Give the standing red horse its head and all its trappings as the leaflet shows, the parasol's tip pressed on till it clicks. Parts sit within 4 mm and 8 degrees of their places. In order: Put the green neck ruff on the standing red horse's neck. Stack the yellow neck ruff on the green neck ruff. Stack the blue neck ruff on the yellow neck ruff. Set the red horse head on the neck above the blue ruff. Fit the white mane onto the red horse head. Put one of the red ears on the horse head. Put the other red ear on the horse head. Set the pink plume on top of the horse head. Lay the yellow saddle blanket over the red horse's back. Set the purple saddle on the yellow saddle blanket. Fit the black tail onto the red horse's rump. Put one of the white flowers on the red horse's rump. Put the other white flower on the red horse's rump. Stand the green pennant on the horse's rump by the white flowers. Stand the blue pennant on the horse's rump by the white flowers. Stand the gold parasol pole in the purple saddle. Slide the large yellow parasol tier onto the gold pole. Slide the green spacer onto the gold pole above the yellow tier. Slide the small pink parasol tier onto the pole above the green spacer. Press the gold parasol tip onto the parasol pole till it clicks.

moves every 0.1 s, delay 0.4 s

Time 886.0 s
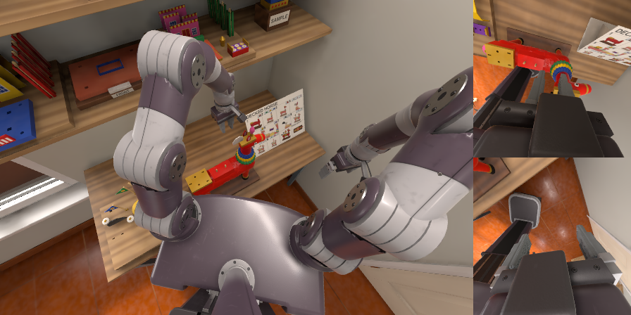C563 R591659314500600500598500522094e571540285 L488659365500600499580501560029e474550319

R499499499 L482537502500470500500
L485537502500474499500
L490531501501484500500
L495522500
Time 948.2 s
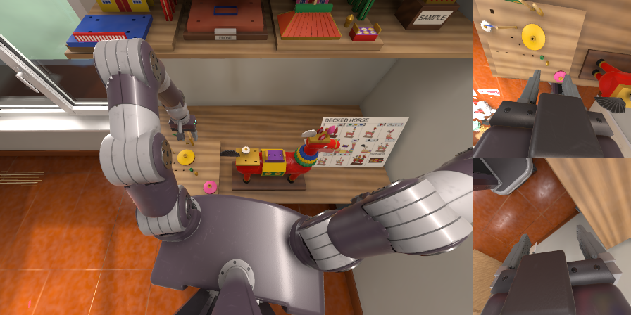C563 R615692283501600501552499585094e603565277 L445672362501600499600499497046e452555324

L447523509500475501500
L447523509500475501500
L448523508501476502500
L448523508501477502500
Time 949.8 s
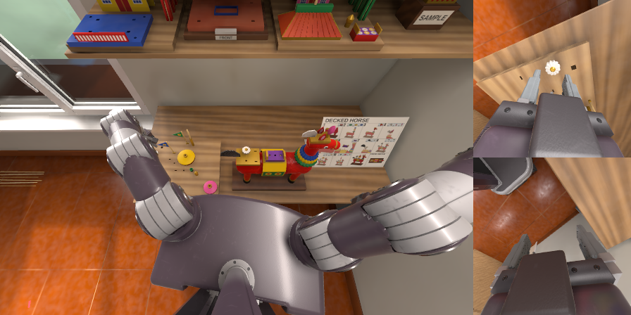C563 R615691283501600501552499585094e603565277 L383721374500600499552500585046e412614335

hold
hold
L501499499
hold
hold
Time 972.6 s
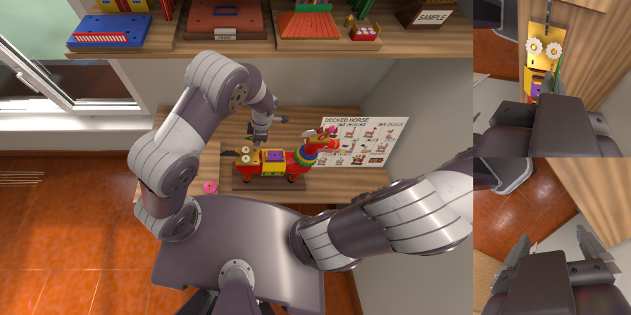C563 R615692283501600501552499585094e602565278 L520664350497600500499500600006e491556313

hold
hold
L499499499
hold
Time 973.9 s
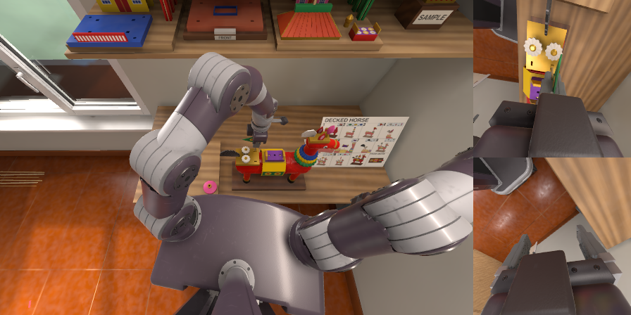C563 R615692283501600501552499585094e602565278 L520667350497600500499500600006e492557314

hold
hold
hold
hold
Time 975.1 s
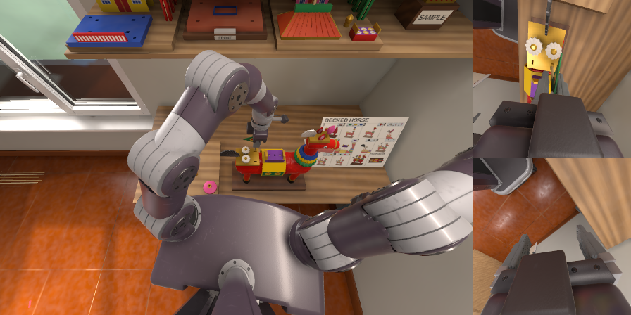C563 R615692283501600501552499585094e602565277 L519663350497600500499500600016e491555313

L465487507
L454499510
L448507512
L447515512
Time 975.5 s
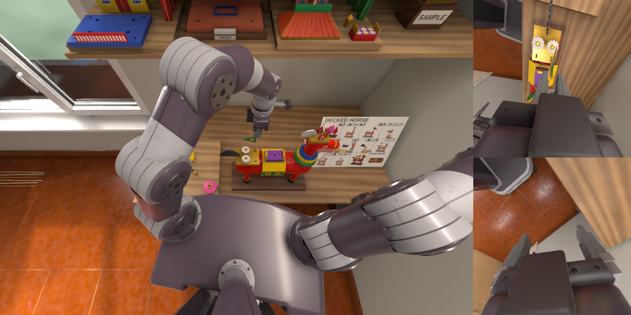C563 R615692283501600501552499585094e602565278 L518645351497600500499500600019e485546307

L448521511500501500500
L450524511
L450526511
L450527511
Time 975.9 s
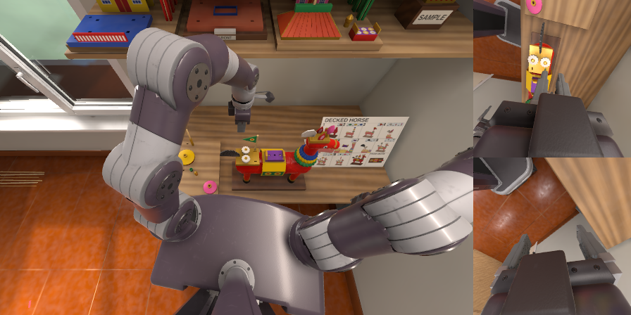C563 R615692283501600501552499585094e602565278 L501643355498600500499500600019e476543306

L450527510
L450527510
L451527510
L451527511501500500500
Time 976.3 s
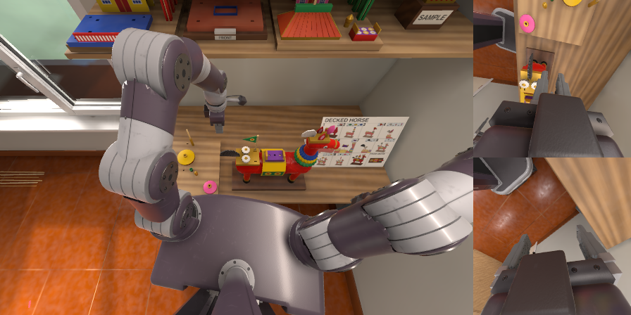C563 R615692283501600501552499585094e603565278 L483651359499600499500501600019e468546313

L451527511
L450528511
L450527510
L451526510
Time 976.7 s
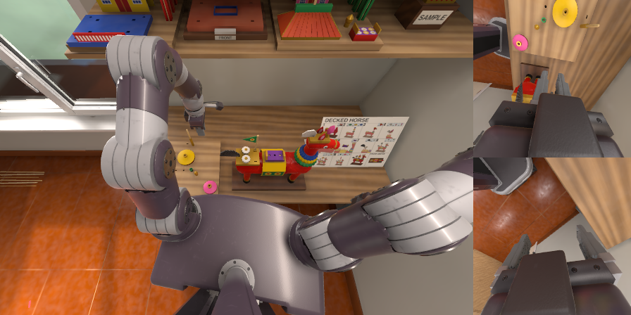C563 R615692283501600501552499585094e603565277 L460664365499600499500501600019e459553321

L451527510
L451527511
L452527511501501500500
L455528509
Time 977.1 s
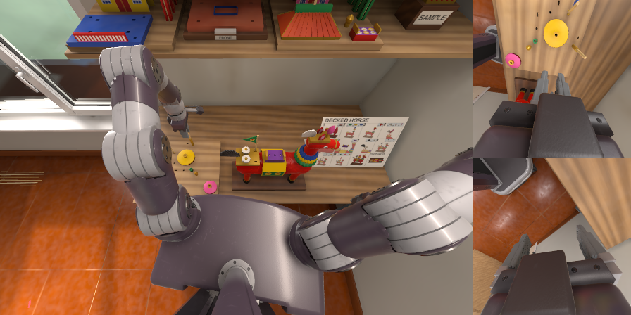C563 R615692283501600501552499585094e603565277 L440676370500600499500501600019e448562329

L460529508
L473525505
L487520502
L496511500
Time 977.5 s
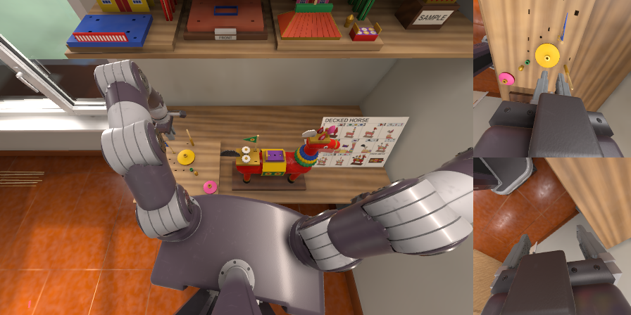C563 R615692283501600501552499585094e603565277 L420687374501600499501501600019e435575335

hold
hold
hold
hold
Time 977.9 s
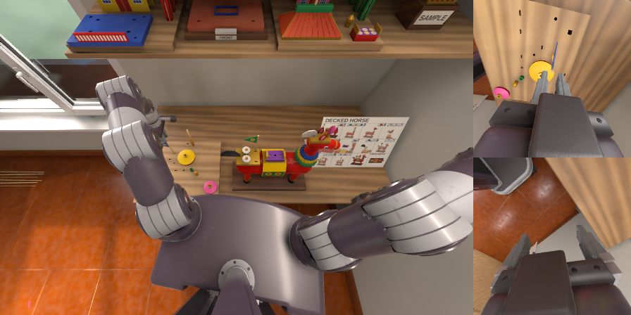C563 R615691283501600501552499585094e603565277 L409698377501600500501500600019e427586337

hold
hold
L501499499
hold
hold
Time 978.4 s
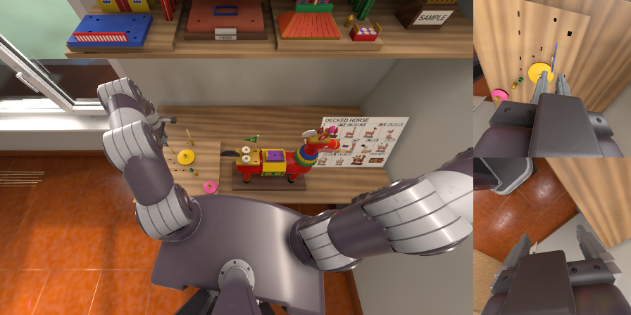C563 R615692283501600501552499585094e603565277 L408699377500600500501500600019e427587338

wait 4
L500508499500499500500
L501518500
L500526500
L500530500
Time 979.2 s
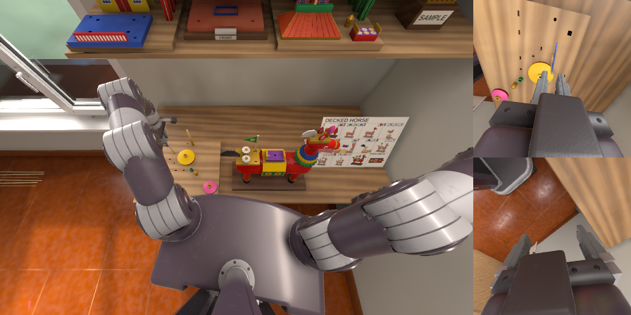C563 R615692283501600501552499585094e603565277 L408699377500600500501500600019e427587338

L500533499
L500532499
L500524499
L500515499
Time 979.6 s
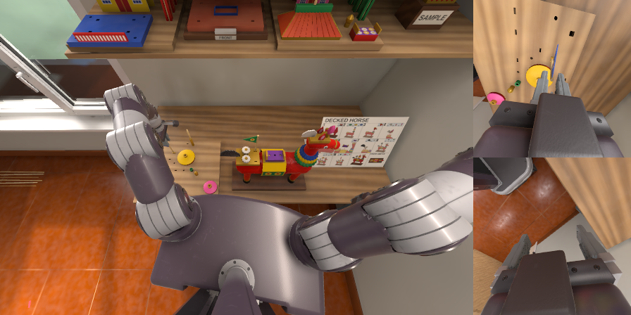C563 R615692283501600501552499585094e603565277 L408706377500600500500500600019e427593339

L500506499
hold
hold
L500499499500500500487
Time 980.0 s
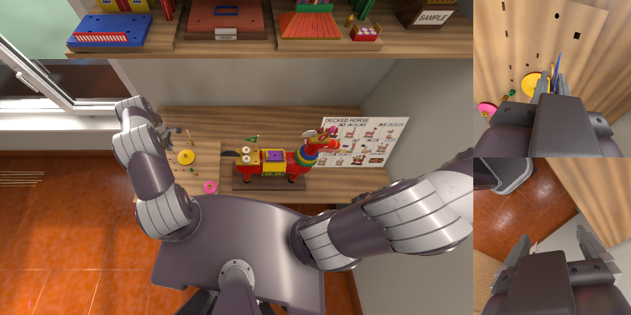C563 R615691283501600501552499585094e603565277 L409720377500600500500500600019e426605341

hold
hold
hold
hold
L500493499
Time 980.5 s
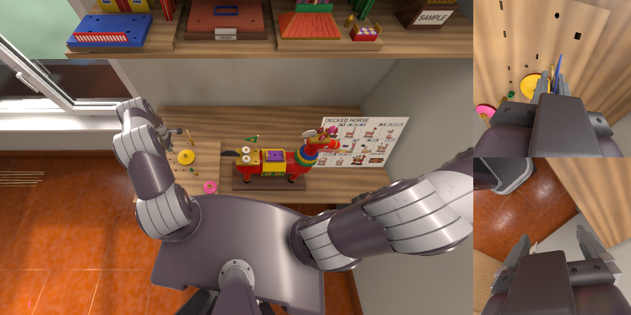C563 R615692283501600501552499585094e603565277 L409721377500600500500500600018e426606341

L500487499
L500485499
L500486499
L500490500
L500496499
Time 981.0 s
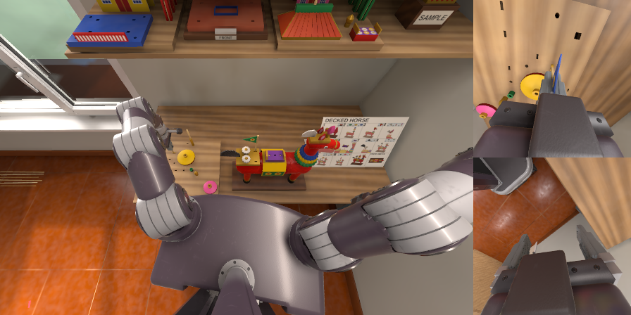C563 R615692283501600501552499585094e603565277 L409720377500600500500500600006e426606341

hold
hold
L501491498
L505482496
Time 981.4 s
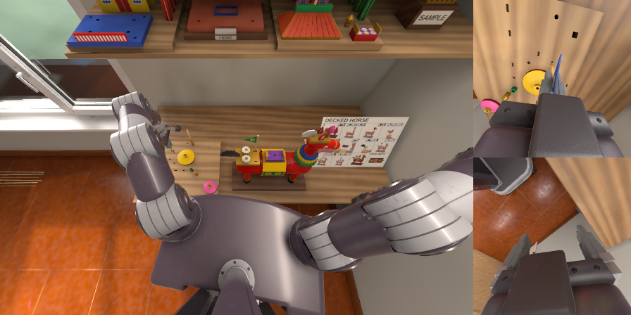C563 R615692283501600501552499585094e603565277 L409715377500600500500500600006e426601340

L515473488
L526468480
L534467475
L538468472
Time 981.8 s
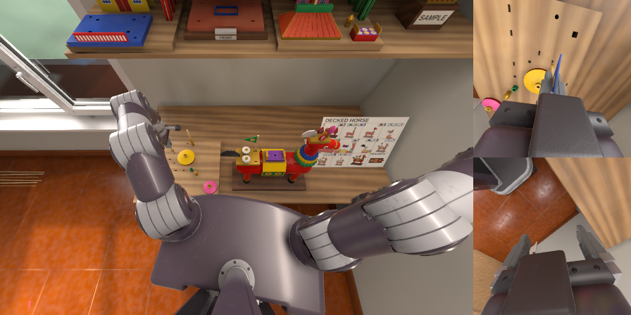C563 R615691283501600501552499585094e603565277 L409712377500600500500500600006e426599340

L539468470
L539469470
L538470471
L539469471
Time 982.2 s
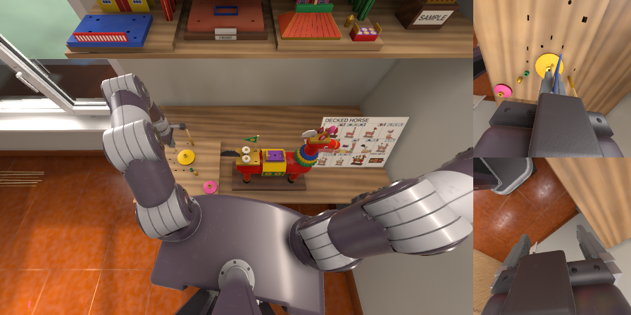C563 R615692283501600501552499585094e603565277 L420700369500600501500499600006e432584337

L540468472
L541469474
L542468476
L543469477
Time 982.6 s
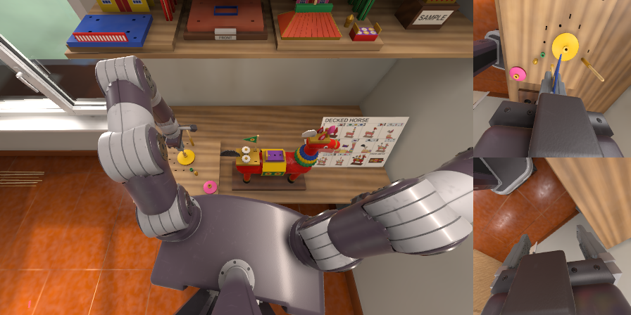C563 R615692283501600501552499585094e603565277 L437686356499600501500499600006e443567329

L544469478
L544469479
L546471482
L547474484499501498500
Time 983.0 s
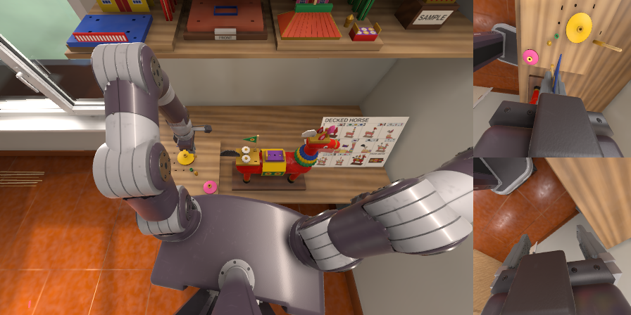C563 R615692283501600501552499585094e603565278 L454673346499600501500499600006e454554318

L550476488
L553479492
L554482494
L555484496
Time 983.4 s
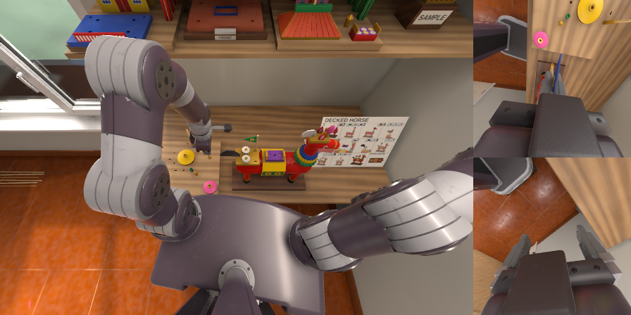C563 R615692283501600501552499585094e603565278 L470662339498600501500499600006e464544305

L554489500
L552497504
L545510506
L536521506
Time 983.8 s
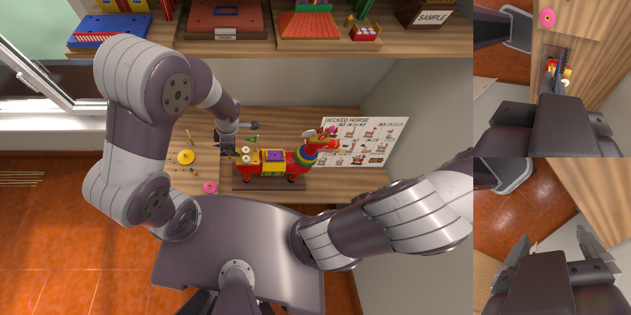C563 R615692283501600501552499585094e603565278 L495652335499600501501499600006e472540298

L521524505
L509520502
L502511500
hold
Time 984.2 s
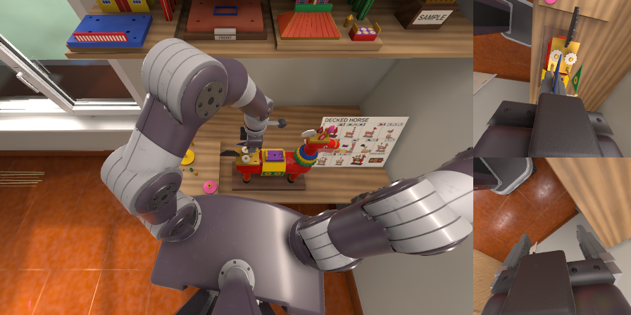C563 R615692283501600501552499585094e602565278 L515653337499600500501500600006e483544301

L499500499
hold
hold
L499499500
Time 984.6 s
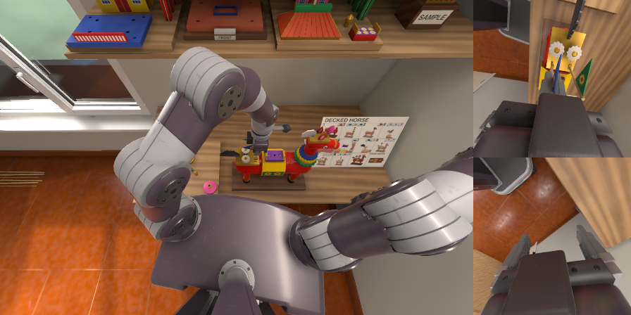C563 R614692283501600501552499585094e602565278 L519661337499600500501500600006e489549305

hold
hold
hold
hold
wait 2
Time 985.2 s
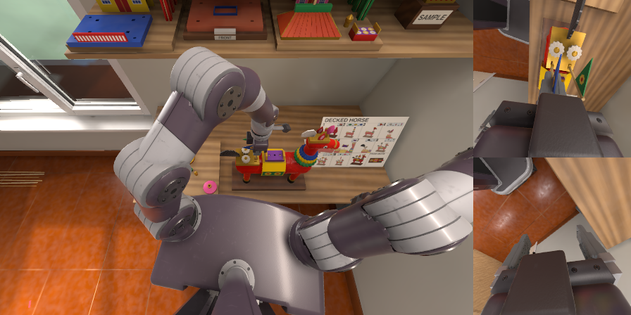C563 R615692283501600501552499585094e602565278 L519661338500600500501500600006e489549305

L498499499
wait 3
L499500499
L500502499499499501500
L500504499499498502500
L500504499500498502500
L499504499
L498504499
L498504499500500500500
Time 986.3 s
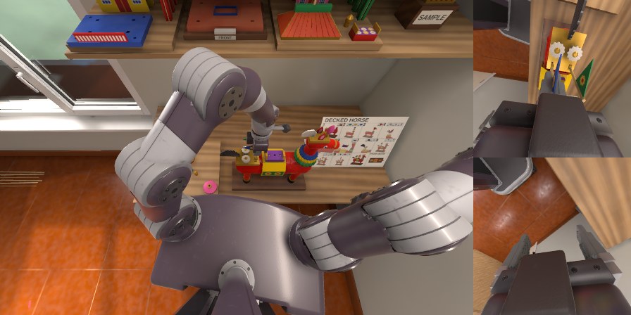C563 R615692283501600501552499585094e603565278 L519661338499600499500501600006e489550306

L499504499
L499504499
L499505499
L499504499
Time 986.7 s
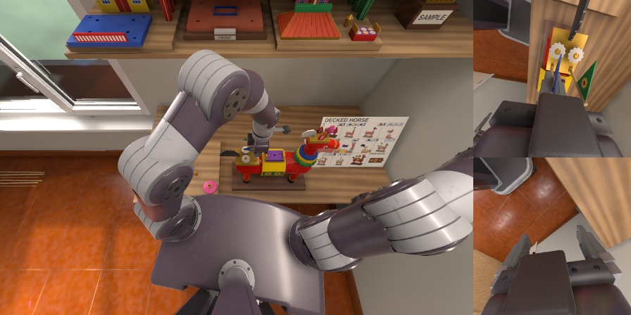C563 R615692283501600501552499585094e602565278 L519663337497600499499501600006e491551306

L499504499
L498503499
hold
hold
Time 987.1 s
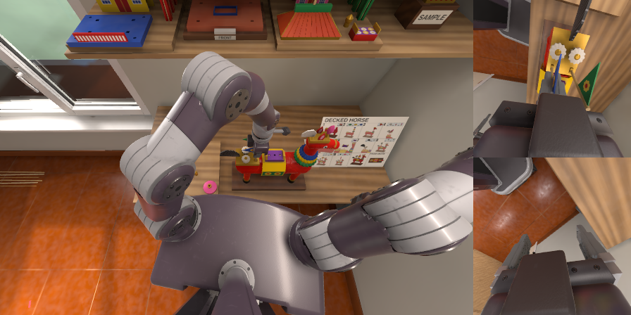C563 R615692283501600501552499585094e602565278 L519665337497600499499501600006e492552307

L499499499500500500509
hold
hold
hold
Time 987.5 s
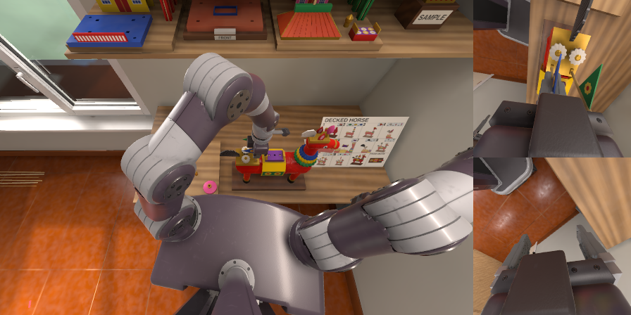C563 R615692283501600501552499585094e602565278 L519667337497600499499501600006e492553308

hold
hold
hold
L498491499
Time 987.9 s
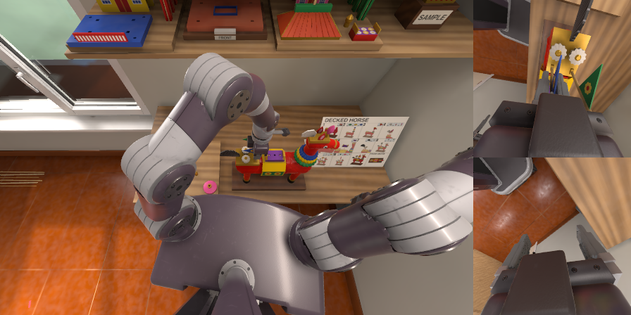C563 R615692283501600501552499585094e602565278 L519667337497600499499501600015e492553308

L498481499
L498466499
L498455499
L495453500
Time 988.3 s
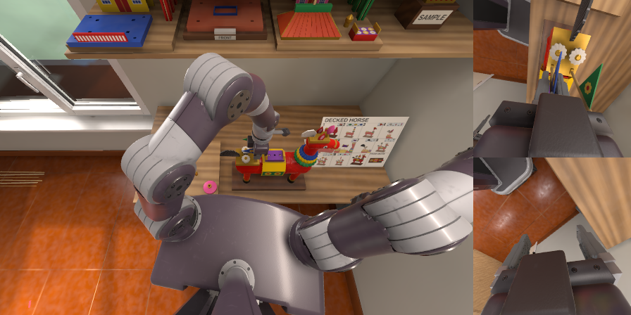C563 R615692283501600501552499585094e602565278 L520667337497600499499501600015e492553308

L490457502500501500505
L477472505500506500500
L464487510500512500500
L454500514500515501500
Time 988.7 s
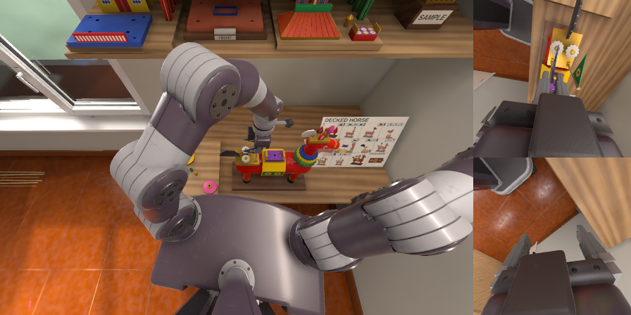C563 R615692283501600501552499585094e602565278 L519651337497600500499500600015e487546303

L448508516500516501500
L448515518500516500500
L450520520500515500500
L452524520500515501500
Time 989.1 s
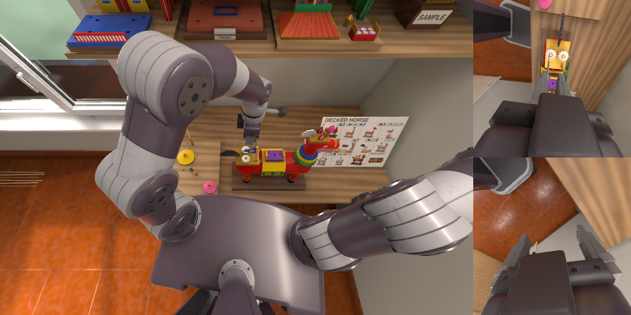C563 R615692283501600501552499585094e602565278 L509641341498600500510500599020e478540298

L453526521501515501500
L453527522501515501500
L453526522501515501500
L455526523501514501500
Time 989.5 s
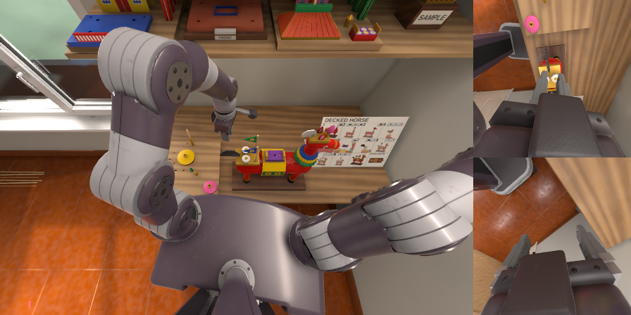C563 R615692283501600501552499585094e603565278 L488648349499600499532501595020e471541303

L455527525501514501500
L456527526500515501500
L458526527500515500500
L459526528501514500500
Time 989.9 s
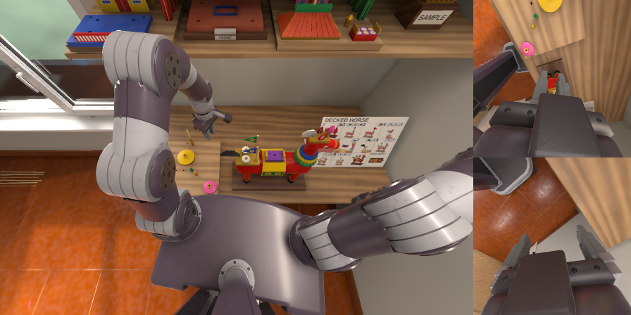C563 R615692283501600501552499585094e603565277 L469660358499600500552500585020e465547313

L459526530501514501500
L461527533501514501500
L466527535501514500500
L476525533501513500500
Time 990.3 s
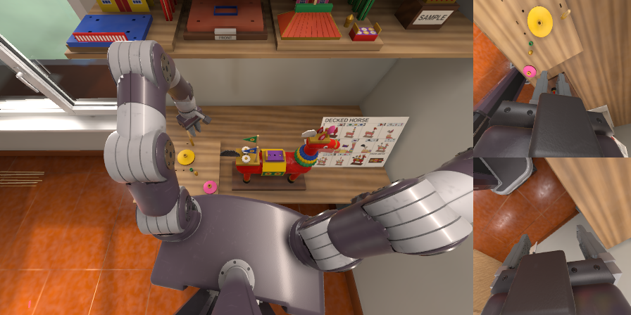C563 R615692283501600501552499585094e603565277 L452671370500600499569501573020e456557326

L486524529501512501500
L494522518501508501500
L498519508
L499511502
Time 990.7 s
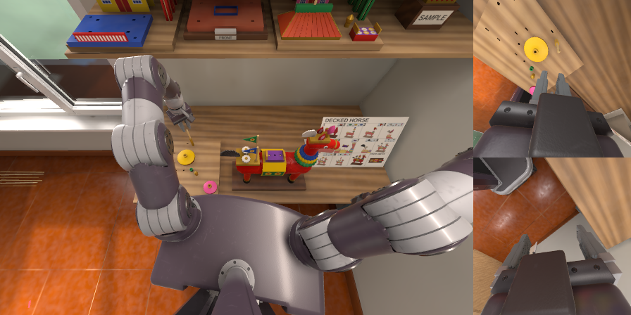C563 R615691283501600501552499585094e603565277 L438682384501600499582500557020e447571337

hold
hold
hold
hold
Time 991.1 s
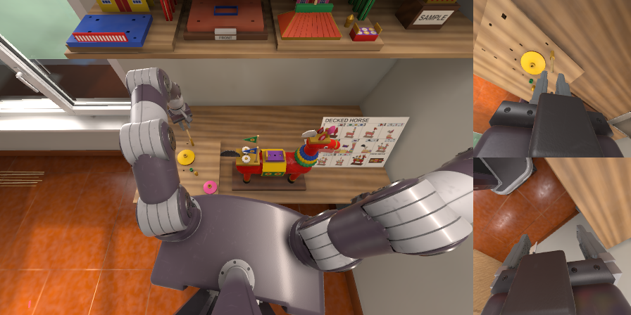C563 R615692283501600501552499585094e603565277 L435691390500600499587500549020e444583343

hold
L500500499
hold
L501499499
hold
L500499499
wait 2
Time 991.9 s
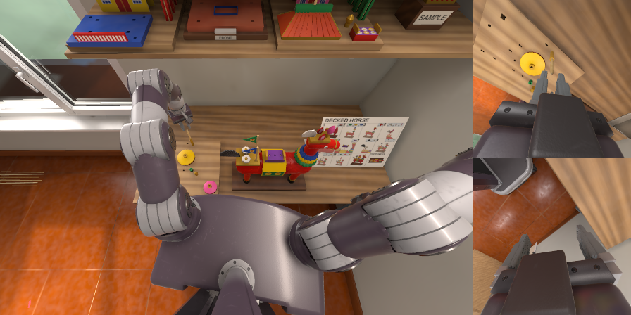C563 R615692283501600501552499585094e603565277 L435692391500600500587500549020e445584343

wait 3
L498508498
L498517498
L498525499
L499530500
L499532499
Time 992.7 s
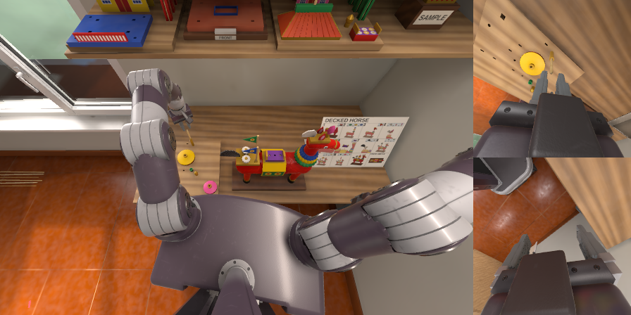C563 R615692283501600501552499585094e603565277 L435692391500600500587500549020e445584343

L500531499
L500523499
L500515499
hold
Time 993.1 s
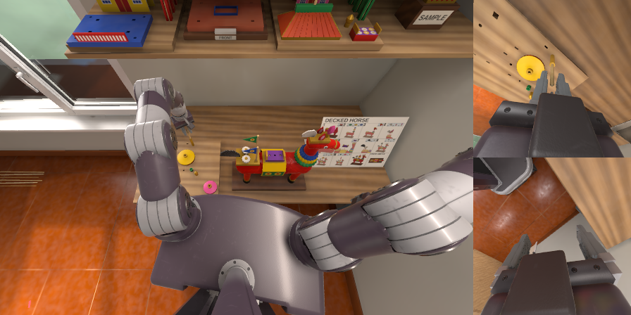C563 R615692283501600501552499585094e603565277 L435704390500600499587500549020e444592345

L499501499
hold
hold
L500499499500500500486
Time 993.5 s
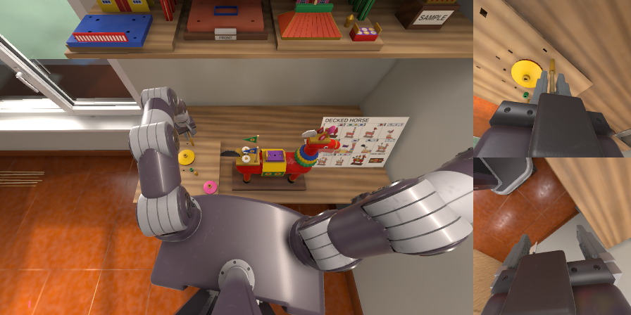C563 R615692283501600501552499585094e603565277 L435713390500600499587500549020e444601347

hold
hold
hold
L500498499
